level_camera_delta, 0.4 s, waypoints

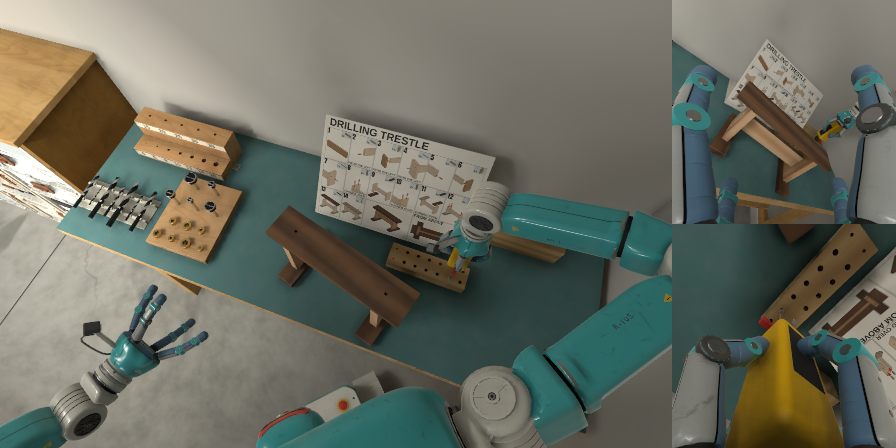R 225 824 319, 1 100 0, 43 0 90, 34, tips 0 -24 122, 23 0 122, 0 23 122, -25 0 122. L -350 716 171, 62 8 78, 4 -100 7, 126, tips 0 73 123, 73 0 123, 0 -73 123, -73 0 123. Base. Camera 1025, -6 90 44, 100 7 0

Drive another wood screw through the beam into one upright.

R501502500500500500485t500540468i452500451m500452451r549500451 L500500500t500500500i500500500m500500500r499500500 B500500500
